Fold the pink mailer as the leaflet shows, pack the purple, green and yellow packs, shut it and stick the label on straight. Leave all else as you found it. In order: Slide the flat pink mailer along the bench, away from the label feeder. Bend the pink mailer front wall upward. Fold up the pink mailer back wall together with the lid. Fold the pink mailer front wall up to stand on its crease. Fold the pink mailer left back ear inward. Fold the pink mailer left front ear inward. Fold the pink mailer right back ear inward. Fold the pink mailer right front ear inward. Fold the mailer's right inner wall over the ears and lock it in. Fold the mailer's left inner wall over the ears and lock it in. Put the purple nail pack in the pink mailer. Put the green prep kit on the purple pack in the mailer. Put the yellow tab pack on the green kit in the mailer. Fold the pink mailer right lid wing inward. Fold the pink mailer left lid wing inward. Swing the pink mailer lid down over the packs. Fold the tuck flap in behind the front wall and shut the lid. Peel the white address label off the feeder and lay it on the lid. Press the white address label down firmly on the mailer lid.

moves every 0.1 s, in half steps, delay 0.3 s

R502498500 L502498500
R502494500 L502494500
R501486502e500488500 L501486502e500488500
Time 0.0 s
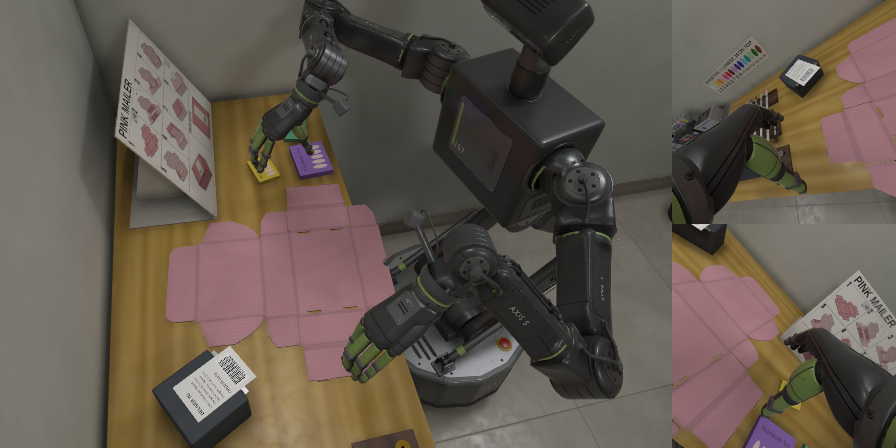C550 R484697455500600499409500458096t515488623i521606624m504606625r487607622l472604602e504664541 L526689343500600501591500542096t515512623i521394624m504394625r487393622l472396602e604688331

R501474502e500476502 L501474502e500476500
R501464502e500464500 L501462502e500464500
R502456500e500458500 L502454500e498458500
R500448500e500456498 L502448500e496456501
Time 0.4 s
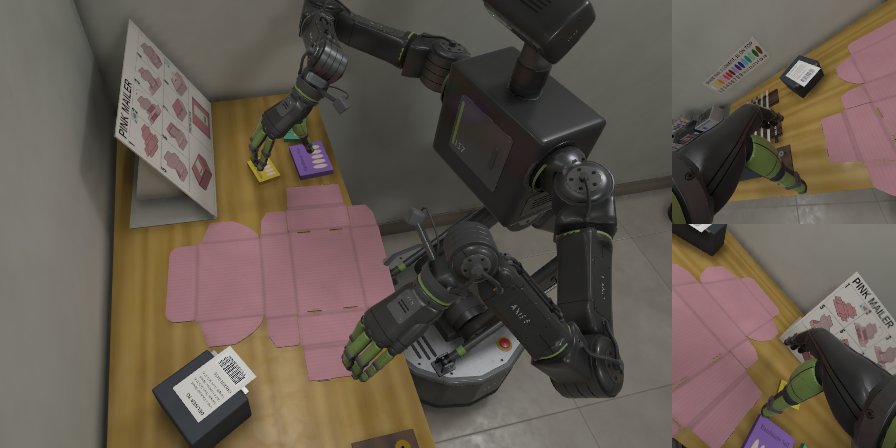C550 R484695455501600499409500458096t515488623i521606624m504606625r487607622l472604602e504663541 L526687343500600501591500542096t515512623i521394624m504394625r487393622l472396602e604687331

R502450500e499458498 L501452502e496456501
R501452502e500456500 L500452502e498456500
R501460502e500460500 L502458500e500460500
R501460502e500462500 L502460500e502462500
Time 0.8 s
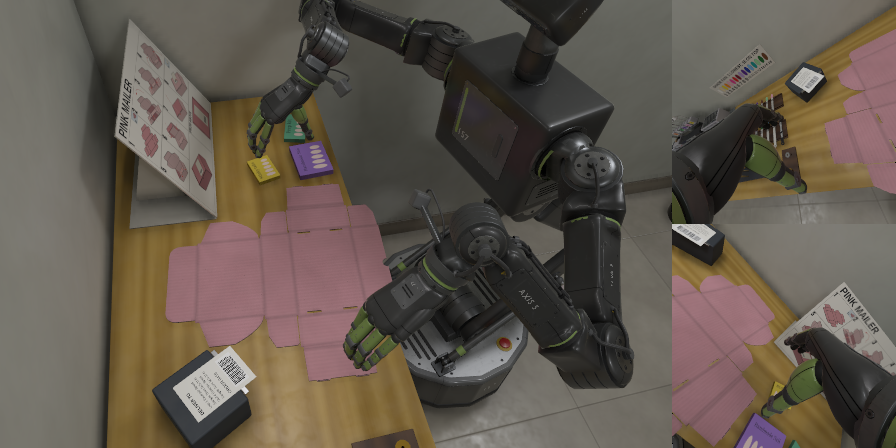C550 R484685455501600499409500458096t515488623i521606624m504606625r487607622l472604602e504654541 L526677343500600501591500542096t515512623i521394624m504394625r487393622l472396602e604678331

R502454500e500458500 L501456502e500456500
R502458500e500458500 L501458502e500458500
R502460500e500460500 L502458500e500460500
R501458502e500462500 L502458500e500462500
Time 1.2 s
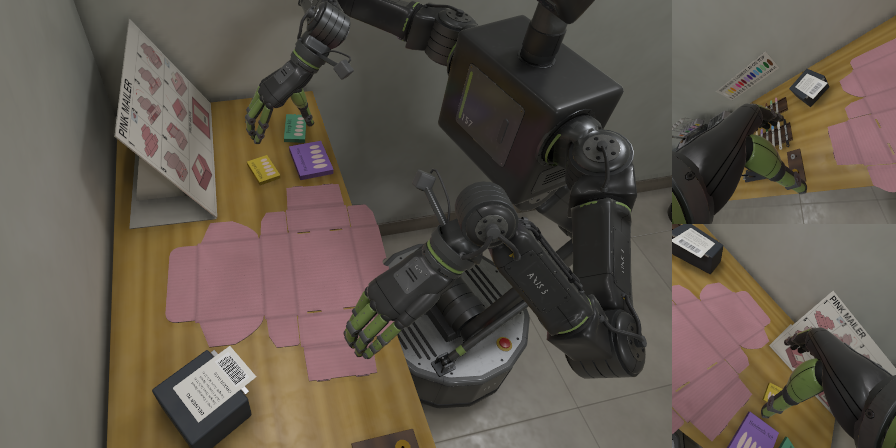C550 R484676455501600499409500458096t515488623i521606624m504606625r487607622l472604602e504645541 L526668343500600501591500542096t515512623i521394624m504394625r487393622l472396602e603669331

R501458502e500462500 L502458500e500462500
R501458502e500460500 L501458502e500460500
R502458500e500460500 L501458502e500460500
R502462500e500462500 L501460502e500464500
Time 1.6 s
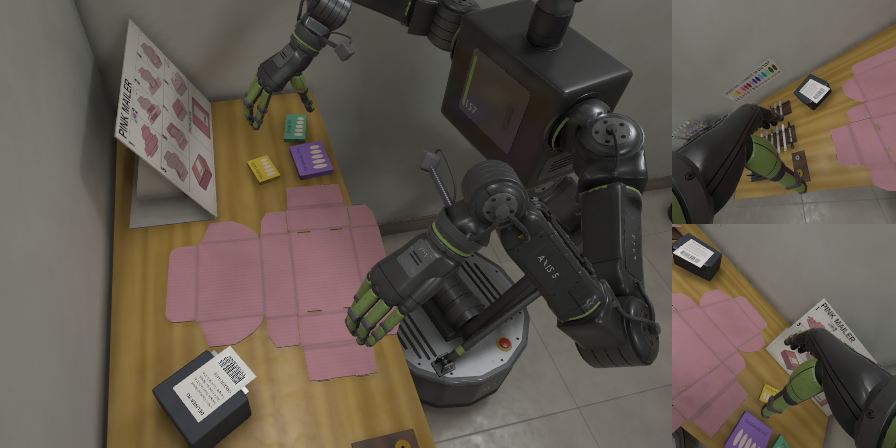C550 R484667455501600499409500458096t515488623i521606624m504606625r487607622l472604602e504636541 L526659342500600501591500542096t515512623i521394624m504394625r487393622l472396602e604660331

R502462500e500464500 L502462500e500464500
R501462502e500466500 L502464500e500466500
R501470502e500470500 L502470500e502470500
R501484502e500478502 L501482502e506478501
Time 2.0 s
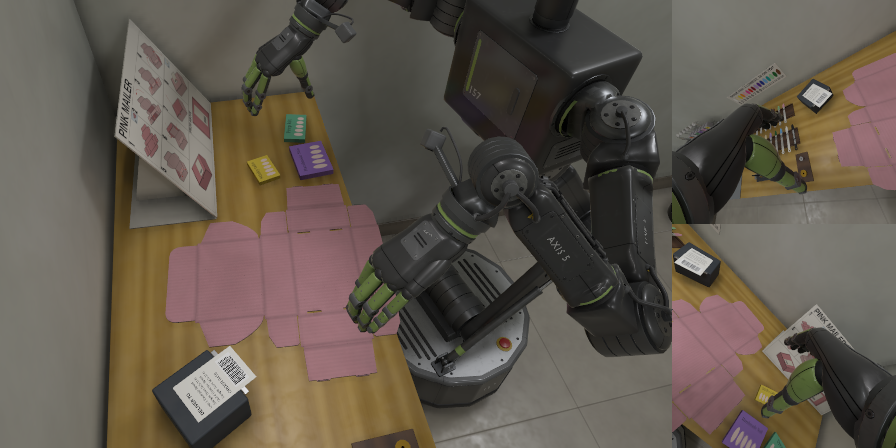C550 R484658455501600499409500458096t515488623i521606624m504606625r487607622l472604602e504627541 L526650343500600501591500542096t515512623i521394624m504394625r487393622l472396602e604651331

R502494500 Le504492501
R502498500
hold
hold
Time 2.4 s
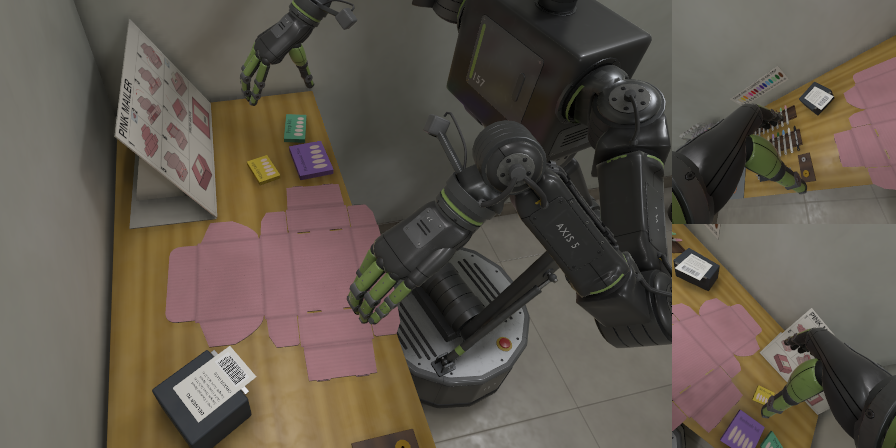C550 R484653455501600499409500458096t515488623i521606624m504606625r487607622l472604602e504621541 L526645343500600501591500542096t515512623i521394624m504394625r487393622l472396602e604644331

hold
B499503497
B494512488
B487525476
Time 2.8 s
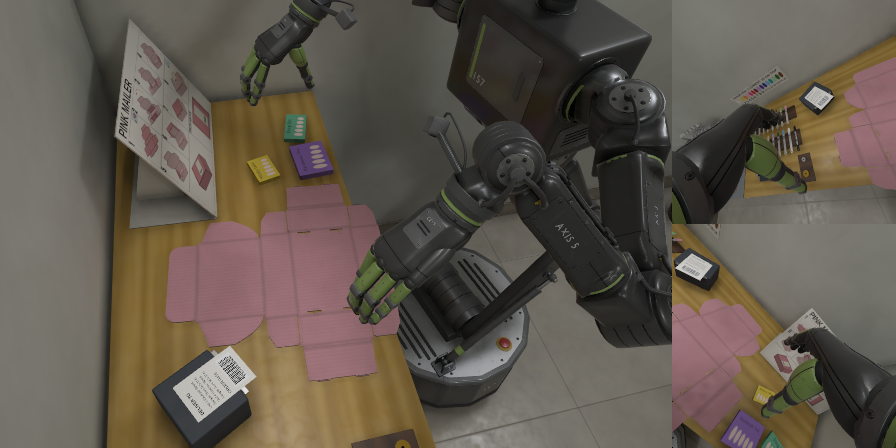C550 R484653455501600499409500458096t515488623i521606624m504606625r487607622l472604602e504621541 L526646343500600501591500542096t515512623i521394624m504394625r487393622l472396602e604644331

B481537464
B477546456
B475550453
B476548454
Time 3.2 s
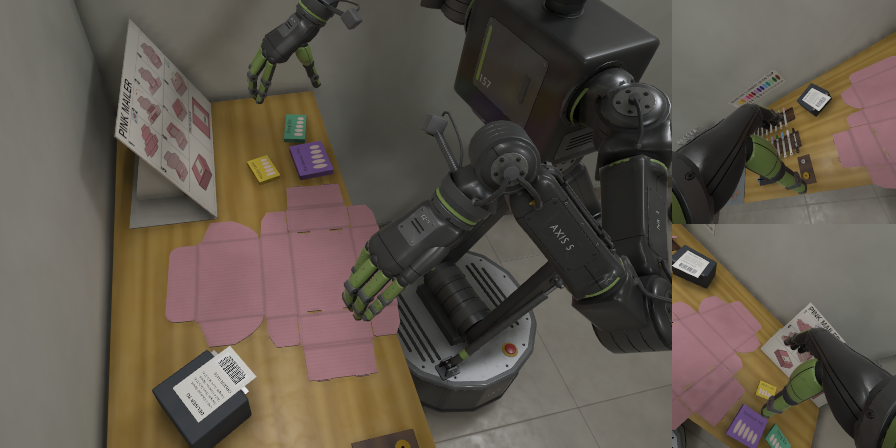C550 R489654458501600499407501462096t515488623i521606624m504606625r487607622l472604602e511620541 L525645343500600500593500538096t515512623i521394624m504394625r487393622l472396602e604644328

B480542460
B485532469
B491518482
hold
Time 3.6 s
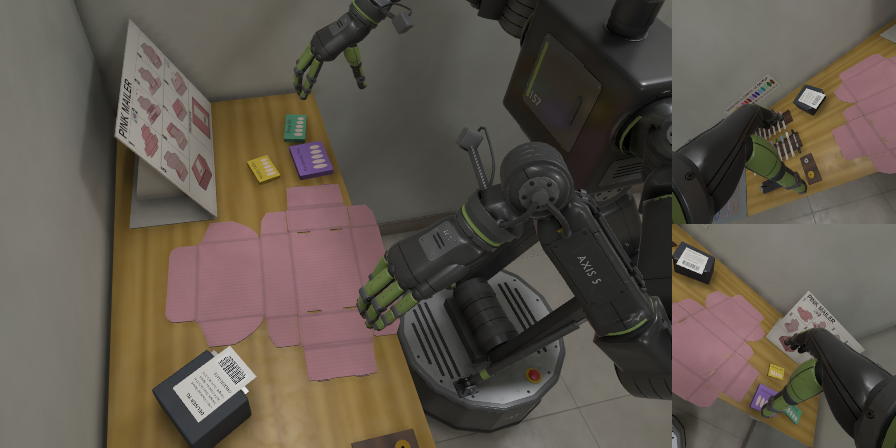C550 R510653457500600499403500476096t515488623i521606624m504606625r487607622l472604602e541620539 L530645338500600501597500524096t515512623i521394624m504394625r487393622l472396602e604644314

hold
hold
hold
hold
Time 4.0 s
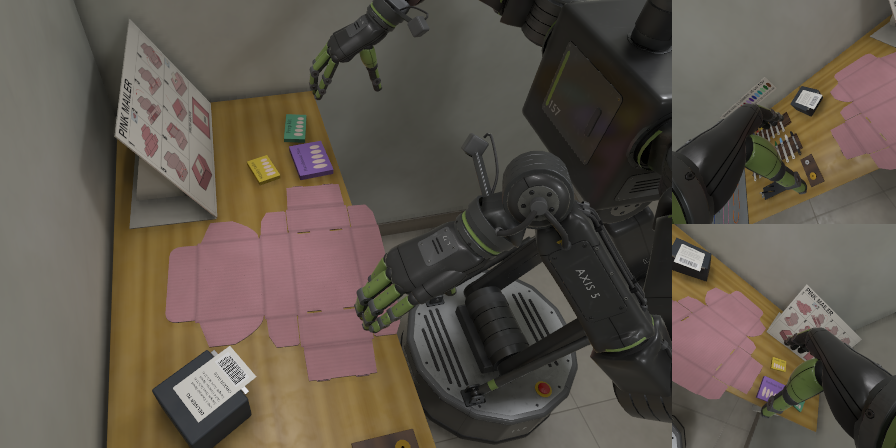C550 R515653458500600499402500480096t515488623i521606624m504606625r487607622l472604602e555621537 L530646338500600501598500520096t515512623i521394624m504394625r487393622l472396602e602644309

hold
hold
hold
hold
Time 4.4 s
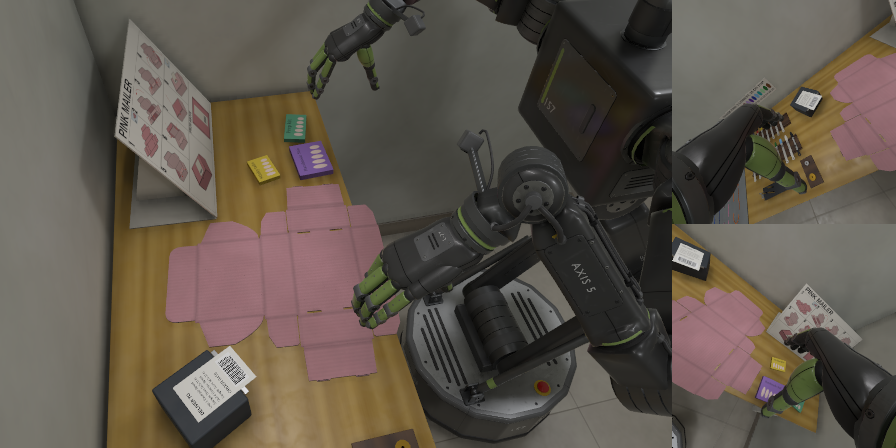C550 R514653458500600499402500480096t515488623i521606624m504606625r487607622l472604602e554620537 L529645338500600500598500520096t515512623i521394624m504394625r487393622l472396602e603644309

L501498502t502499500i500498499
Lt527482502i501494497m500494499r500498500
Lt554452492i503477487m500480496r499489496l498497498
Lt557424473i505467478m500466488r497476488l495493495
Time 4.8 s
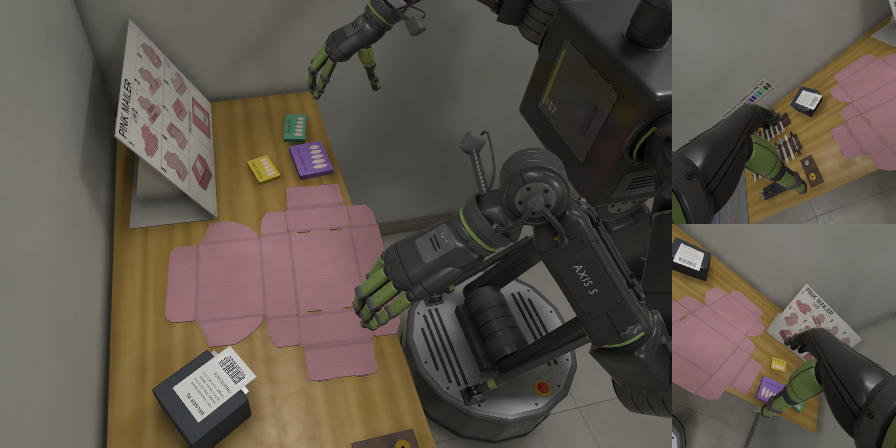C550 R514653458500600499402500480096t515488623i521606624m504606625r487607622l472604602e554620536 L529646338500600501598500520096t515512623i521394624m504394625r487393622l472396602e603644309

Lt526411455i505467474m500466484r496471483l491486489
Lt489427458i503478480m501478486r497480486l490484485
Li501491490m501490491r498490492l493488488
Lt489486491i500500499m500495495r499495495l497495494
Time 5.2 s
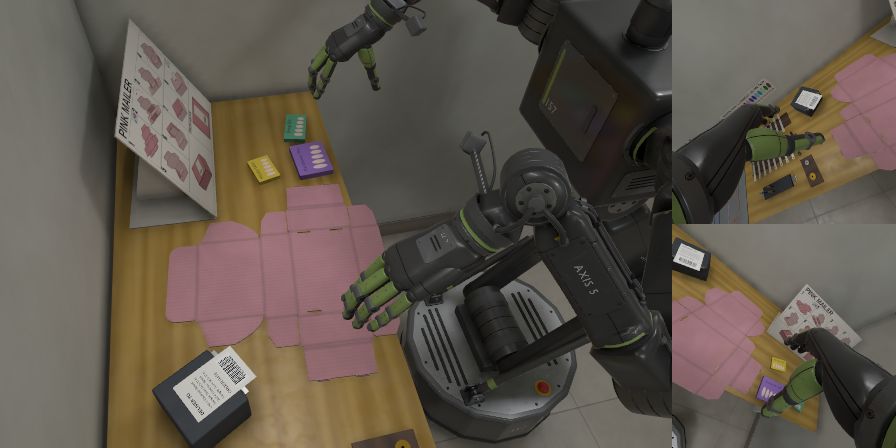C550 R515653458500600499402500480096t515488623i521606624m504606625r487607622l472604602e554620537 L529646338500600501598500520071t577455609i524372612m504367618r486376614l469393601e603644309

Lt494500503i501504504m500515510r500502502l499500499
Lt493509512i502514512m500568519r502538518l501515510
Lt484515516i503519513m501604487r505588505l508556512
Lt477517513i502521513m501586449r507596461l515579482
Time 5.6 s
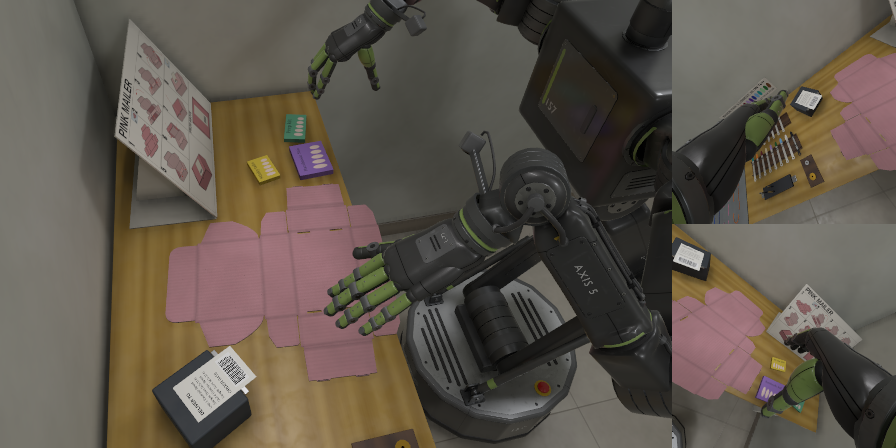C550 R515653458500600499402500480096t515488623i521606624m504606625r487607622l472604602e554620537 L529646338500600501598500520028t561399576i526361603m504350606r483360602l461381590e603644309

Lt480514507m501542441r505562441l514562454
Lt489508504r502518455l510526456
Lt496503499i501500499l504502479
Lt499502501i500500499m500500496r500499494l501500494
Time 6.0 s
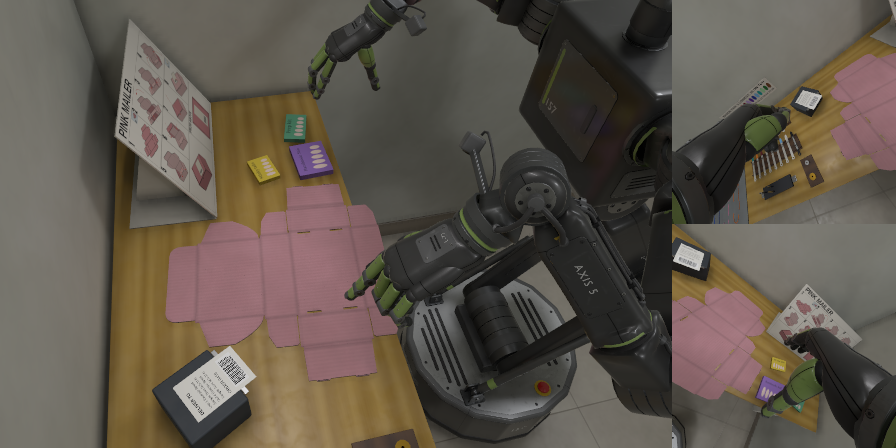C550 R515653458500600499402500480096t515488623i521606624m504606625r487607622l472604602e554620537 L529646338500600501598500520000t540415593i528387621m505458585r489459592l471453592e603644309

Rt502501500i500501499 Lt499502500i500498498r500499495l500499496
Rt527518502i501506497m500506499r500502499 Li500498498r500499497
Rt554548492i503523488m500519496r499511496l498503498 Li501496498r500499498
Rt557576473i504530481m500534487r497525488l495507495
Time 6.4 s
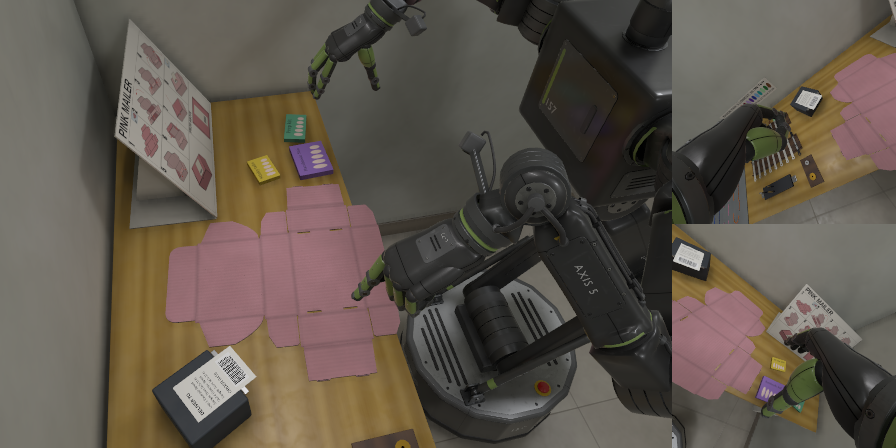C550 R515653458500600499402500480096t515488623i521606624m504606625r487607622l472604602e554620537 L529646338500600501598500520000t533421594i528393624m505460565r490463561l478464557e603644309

Rt526589455i504527480m500534484r496529483l491514489
Rt490573458m501526482r497520487l490516485
Rt477543475r498510492l493512488
Rt488514492i500499500m500506494r499505495l497505494
